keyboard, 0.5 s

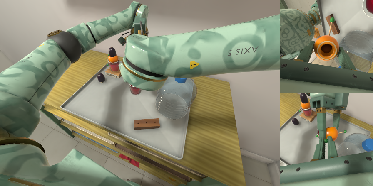R 3 229 319, -5 62 78, 94 -23 24, 9. L 11 273 373, 8 72 -69, 63 50 60, 61. Base. Head 26 48. Camera 492, 0 74 67, 100 0 0

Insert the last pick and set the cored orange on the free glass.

R> a2 r9 s6 x9 L> a1 x3
